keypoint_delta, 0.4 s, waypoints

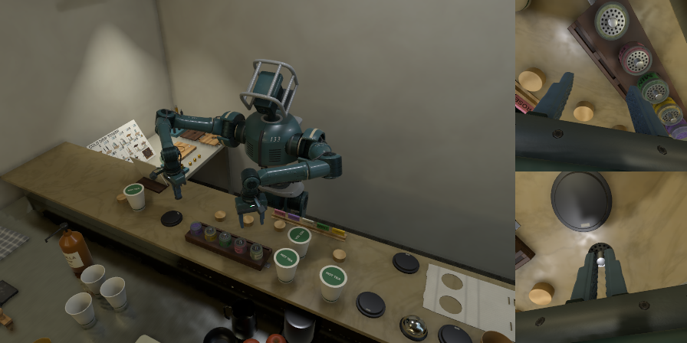R -375 959 1184, 0 100 1, -67 -1 74, 11. L -41 920 955, 0 100 0, -97 0 -22, 66. Base. Camera 1063, -1 58 81, 100 2 0

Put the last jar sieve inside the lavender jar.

R571463382493500507507500491 L653503473501501501501500501 B500500500
